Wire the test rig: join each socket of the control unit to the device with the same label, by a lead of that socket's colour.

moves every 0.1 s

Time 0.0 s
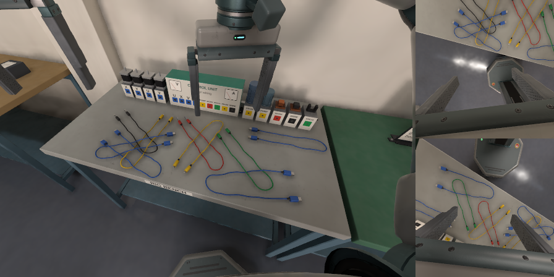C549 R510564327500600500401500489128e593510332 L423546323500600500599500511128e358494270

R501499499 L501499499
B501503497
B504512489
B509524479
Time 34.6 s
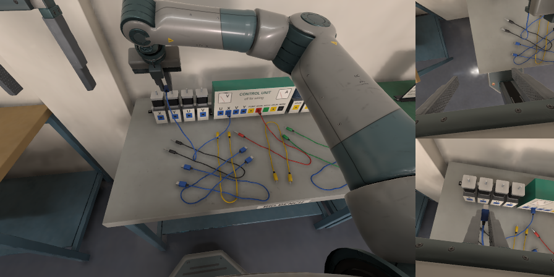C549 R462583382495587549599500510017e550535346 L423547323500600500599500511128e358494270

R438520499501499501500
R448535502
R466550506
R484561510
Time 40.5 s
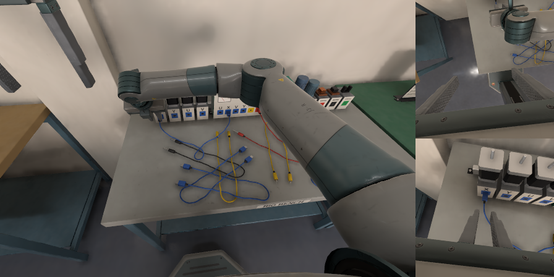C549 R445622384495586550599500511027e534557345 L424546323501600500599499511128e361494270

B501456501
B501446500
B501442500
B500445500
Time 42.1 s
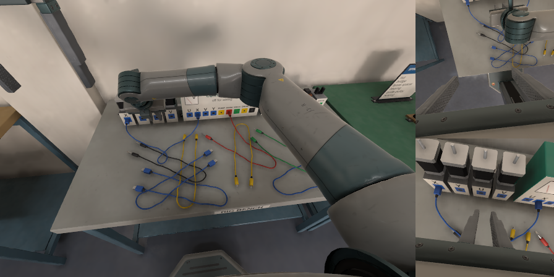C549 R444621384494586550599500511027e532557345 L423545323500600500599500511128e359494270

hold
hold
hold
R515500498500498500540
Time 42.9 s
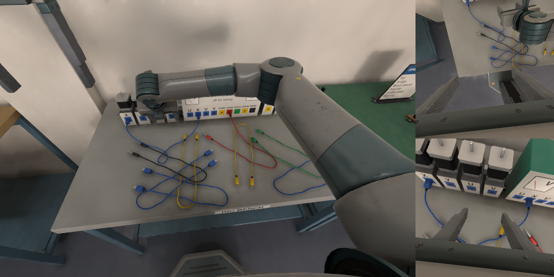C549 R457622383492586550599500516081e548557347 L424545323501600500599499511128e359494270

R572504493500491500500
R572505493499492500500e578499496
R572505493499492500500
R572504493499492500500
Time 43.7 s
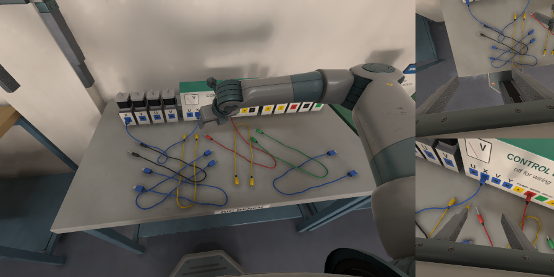C549 R505626379482586547593500536081e601557338 L423545323500600500599500511128e358494270

R572505493499492500500
R572504494499492500500
R572505493500492500500e565496451
R571508493500492500500
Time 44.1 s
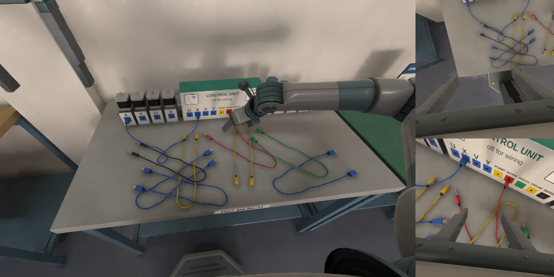C549 R526627377478586545590501544081e626556323 L423545323500600500599500511128e358494270

R568510493500492499500
R557513494500494499500
R543512496500495500500
R525508498
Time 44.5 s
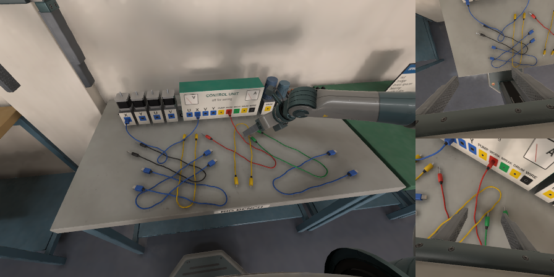C549 R548631375474586543586500551081e641557307 L423545323500600500599500511128e358494270

R512503499
hold
hold
hold
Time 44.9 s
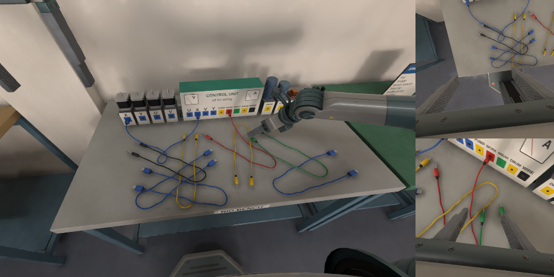C549 R553633375473586542585501553081e643557304 L423545323500600500599500511128e358494270

hold
hold
hold
R499499499
hold
R499499499
R499499499
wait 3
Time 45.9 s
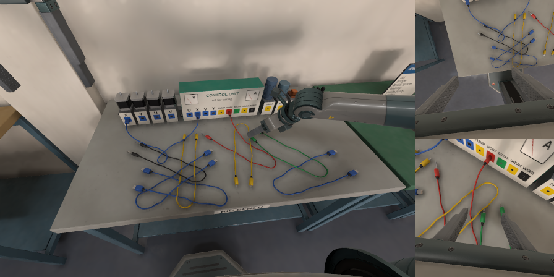C549 R552632375473586542585501553081e643557305 L423545323500600500599500511128e358494270

R503507494500500499460
R507515489500499499460
R508523487500499499460
R507526489500499500473e503508495
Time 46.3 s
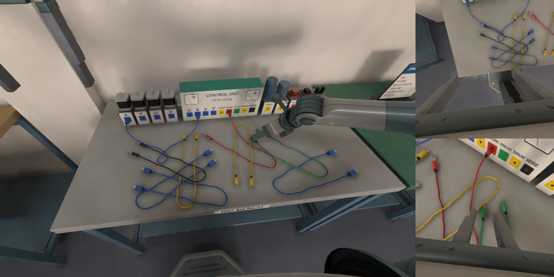C549 R554638372474587542584500554041e644559303 L423545323500600500599500511128e358494270

R504526493
R502523497
R497516502
R494508507
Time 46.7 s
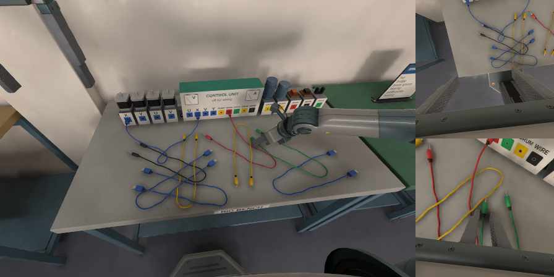C549 R555646372473587542584500554024e644562303 L423545323500600500599500511128e358494270

R492502510
R493500510
R495499507
R497499503501500500476
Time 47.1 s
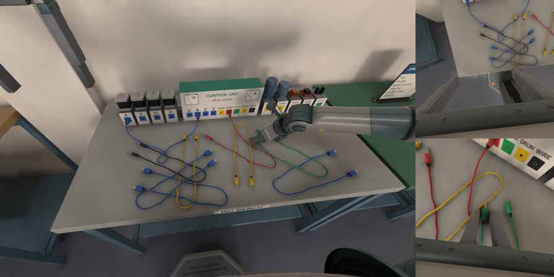C549 R552646375473587542584500554024e641563306 L423545323500600500599500511128e358494270

hold
hold
hold
R500497499
R500487499
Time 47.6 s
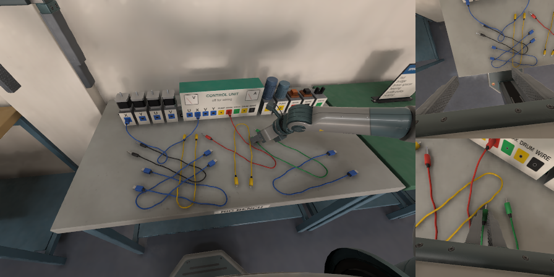C549 R552646375473586542584500554012e641563306 L423545323500600500599500511128e358494270

R499475500500501500500
R495463507500504500500e495483508
R489458515500509499500
R480466530500517499500
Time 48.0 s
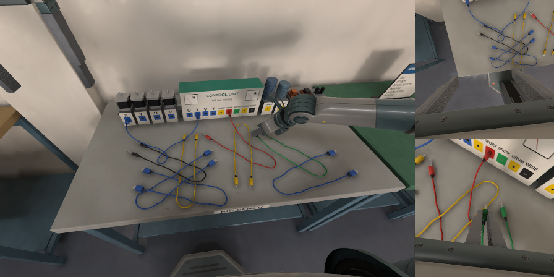C549 R551636377475586543586500550012e640558308 L423545323500600500599500511128e358494270

R474478543500524500500
R470491551500527500500e447502551
R470498552501527500500e443504549
R476506545501521500500e450506539
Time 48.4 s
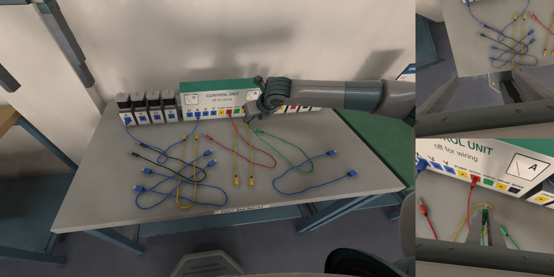C549 R542631393488587548597500524012e625558323 L423545323500600500599500511128e358494270

R483512537501515500500
R491516527
R496517520
R499512512
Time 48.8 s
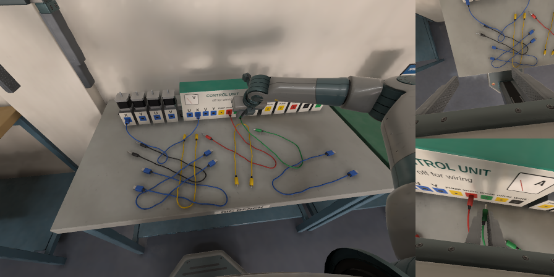C549 R538635403495587549599500511012e615561331 L423545323500600500599500511128e358494270

hold
hold
hold
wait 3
R501499499
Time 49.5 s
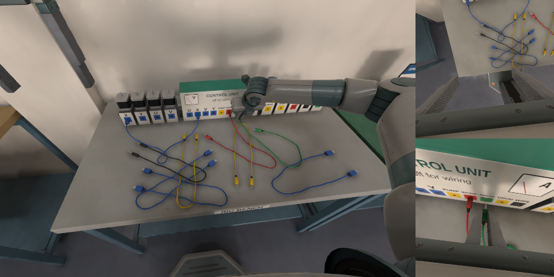C549 R538638406495587550599500511012e614562331 L423545323500600500599500511128e358494270

hold
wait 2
R500498501
R499498502501500500500
R498498505
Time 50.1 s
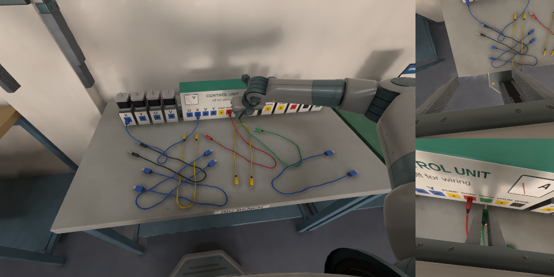C549 R538638406495587550599500511012e614562331 L423545323500600500599500511128e358494270

R498498506
R499499507
R499499507
R499499508
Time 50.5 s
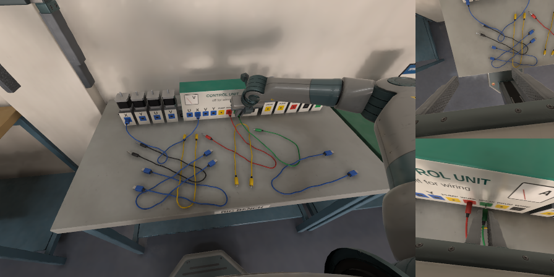C549 R537638409495587550599500511012e612562332 L423545323500600500599500511128e358494270

R499498510
R499497512
R499497514
R499497515
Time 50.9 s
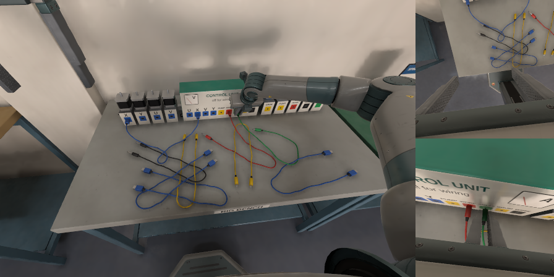C549 R537638412495587549599500511012e610562334 L423545323500600500599500511128e358494270

R499497517
R499497514
R500497513
R501497505
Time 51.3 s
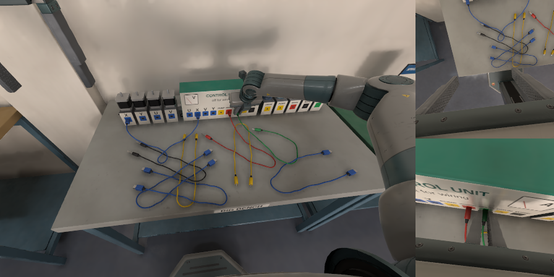C548 R537638414495588547599500511012e609562336 L423545324500600500599500511128e358494272

R501498498e506498497
R501498496e506497497
Re502499499
hold
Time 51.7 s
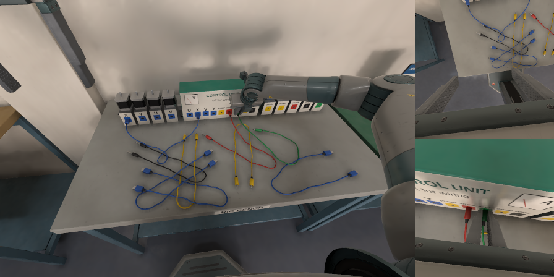C549 R537638412495586550599499511012e610561333 L423545323500600500599500511128e358494270

hold
hold
hold
R501498497500500500510
hold
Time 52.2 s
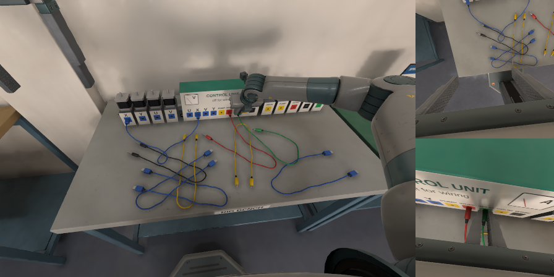C549 R537638412495586550599500511012e611562333 L423545323500600500599500511128e358494270

R501498497
hold
hold
hold
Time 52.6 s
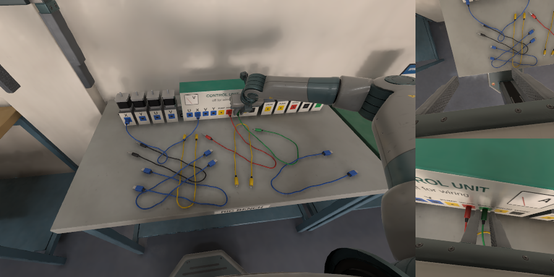C549 R537638412495586550599500511022e611561333 L423545323500600500599500511128e358494270

R500493496
R501482490
R505473483500493500500
R512471477499481500500
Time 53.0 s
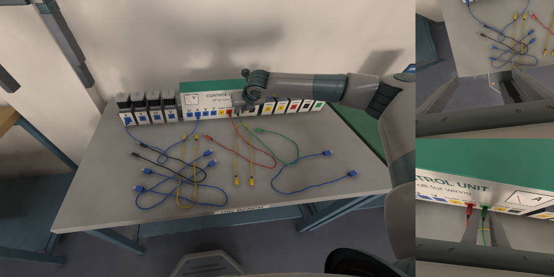C549 R538632408493586550599499515022e613559332 L423545323500600500599500511128e358494270

R519478477499470500500e541483473
R522487480499463500500e542483470
R523495484500460501500e537489471
R522499486500460501500
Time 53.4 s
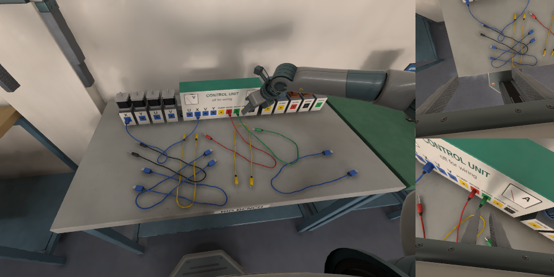C549 R544627402476587544587499549022e627553322 L423545323500600500599500511128e358494270

R522501487500461501500
R522502485500462500540
R523504483500462500540
R525506480500461500540e511521487
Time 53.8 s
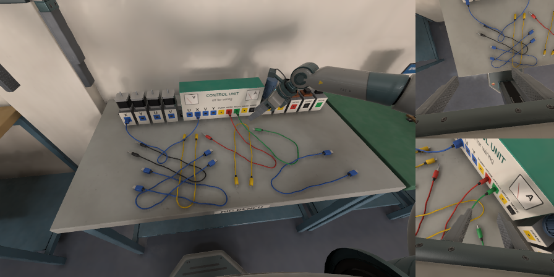C549 R553629397458587526553500585067e634555315 L423545323500600500599500511128e358494270

R525508479500463500519e507528490
R523509479500467500500e503526494
R517508483500475500500
R510504489
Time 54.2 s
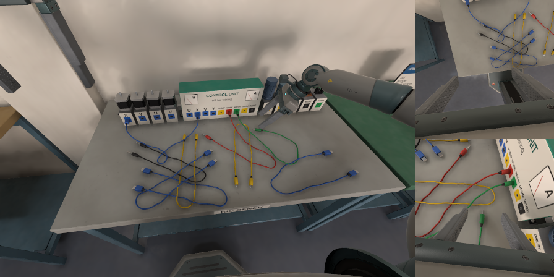C549 R560632391451587509519500598080e636563312 L423545323500600500599500511128e358494270

hold
R501499497500498500500
hold
hold
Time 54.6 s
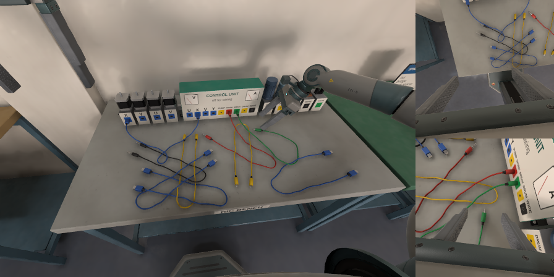C549 R561632390450587508516500599080e637563311 L423545323500600500599500511128e358494270

hold
hold
R499499499
hold
R498500499
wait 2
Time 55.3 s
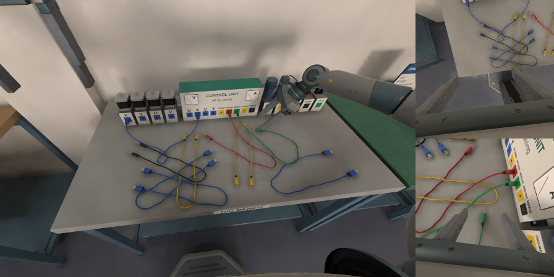C549 R560633390450587508516500599080e636564312 L423545323500600500599500511128e358494270

hold
hold
R500507499501501500460
R500517499501501500460
R500525499500501499460
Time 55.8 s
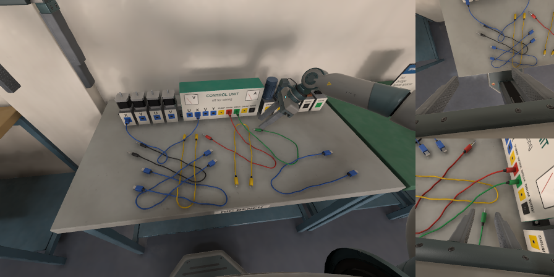C549 R560636390451587509517500599039e637565311 L423545323500600500599500511128e358494270

R500527500500501499481
R500526499
R500522499
R499514499
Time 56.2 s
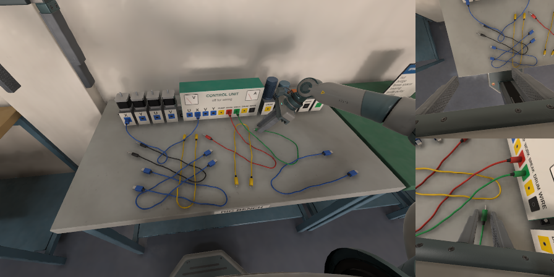C549 R560644390451587509517500598028e635568312 L423545323500600500599500511128e358494270

R499506499501500500472
hold
hold
hold
R500497499
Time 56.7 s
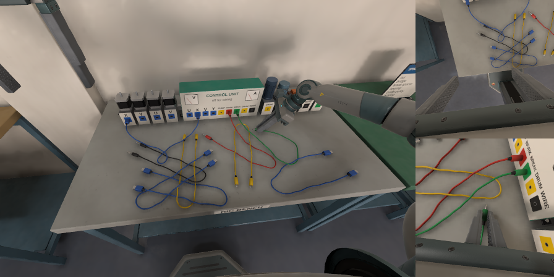C549 R560646390451587509517499598013e635569312 L423545323500600500599500511128e358494270

R500486499
R502472499500501500500
R512460502500506500500
R527457506500512500500
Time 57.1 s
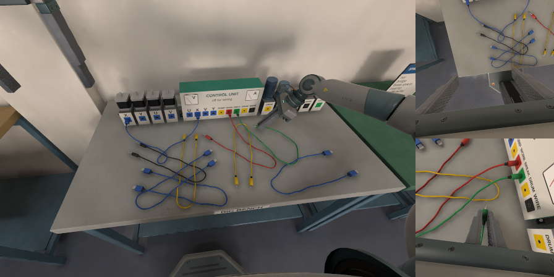C549 R561641390451587510518499598013e637566311 L423545323500600500599500511128e358494270

R546467511500519501500
R560480515500525501500e521486476
R569492517500529500500
R573496518500531500500
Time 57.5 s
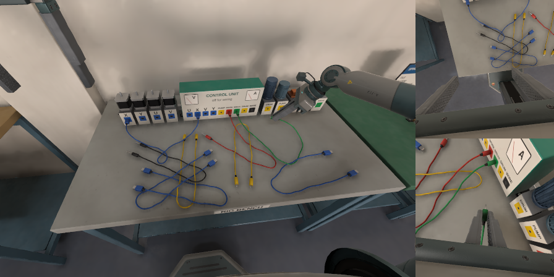C549 R579630395455587522544500590013e644561303 L423545323500600500599500511128e358494270

R574498518500531500500
R574498518500531500500
R574498518500531500500
R574498518501531499500
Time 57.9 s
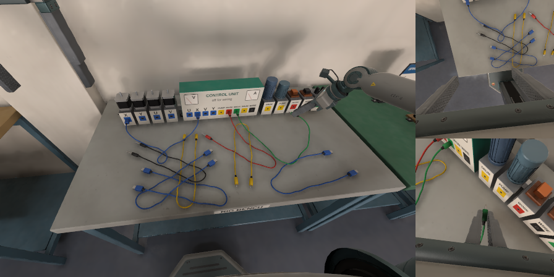C549 R604630401466587536573501568013e649560295 L423545323500600500599500511128e358494270

R574498517501532499500
R574498517501532499500e503496496
R574498517500531499500e500495499
R571499518500530499500
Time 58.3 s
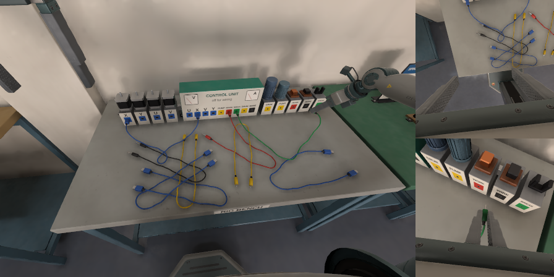C549 R630630408481587547593500536013e651559292 L423545323500600500599500511128e358494270

R559505520500525499500
R544511522501519499500
R524516522501512499500
R509517519
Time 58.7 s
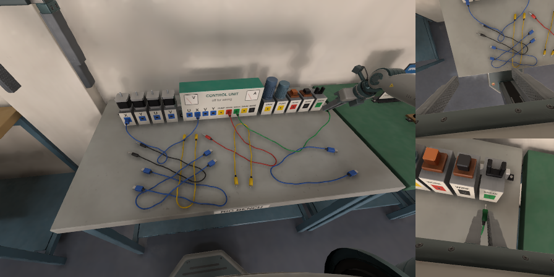C549 R647633414493587549599500514013e647560297 L423545323500600500599500511128e358494270

R501513512
hold
hold
R498498499
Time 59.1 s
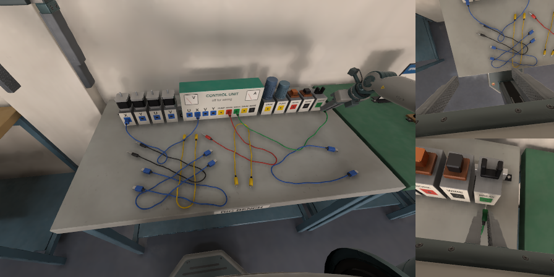C549 R648637418495586550599499510013e645562300 L423545323500600500599500511128e358494270

hold
hold
hold
hold
R499497499
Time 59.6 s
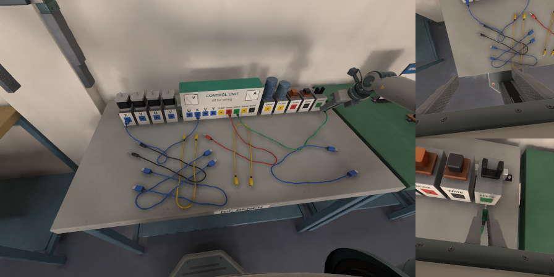C549 R648637418495586550599500510013e645562300 L423545323500600500599500511128e358494270

hold
hold
hold
R498499501
R498499502501500500500
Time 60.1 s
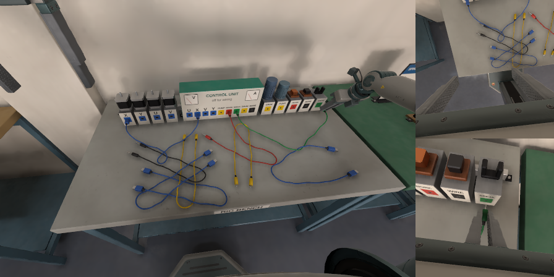C549 R648637418495586550599500511013e645562301 L423545323500600500599500511128e358494270

R498499504
R498499505
R498498506
R498498507
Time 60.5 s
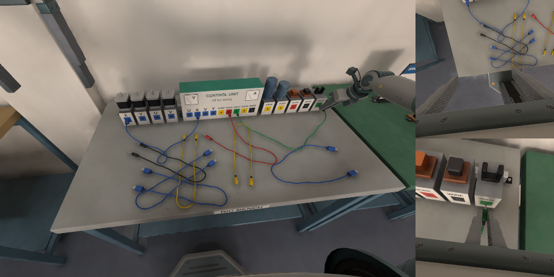C549 R647637420495586551599500510013e644563302 L423545323500600500599500511128e358494270

R498498509
R498498510
R497497513
R497497513
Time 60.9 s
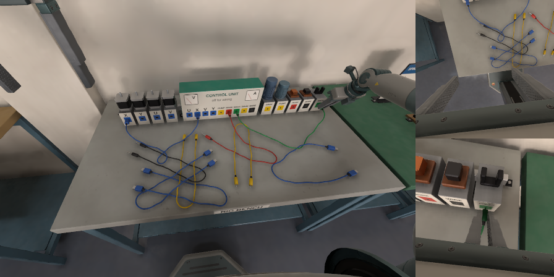C549 R647638423495587550599500511013e641563306 L423545323500600500599500511128e358494270

R497497515
R497497516
R498496514
R498496512
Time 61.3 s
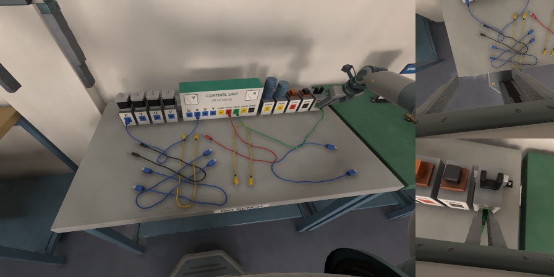C548 R647638426495588548599500511013e638564311 L423545323500600500599500511128e358494272

R500497505
R500497498
R500497496
hold
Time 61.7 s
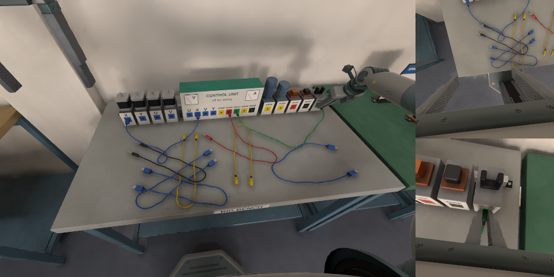C549 R647638424495587549599499511013e640564307 L423545323500600500599500511128e358494271

hold
hold
hold
hold
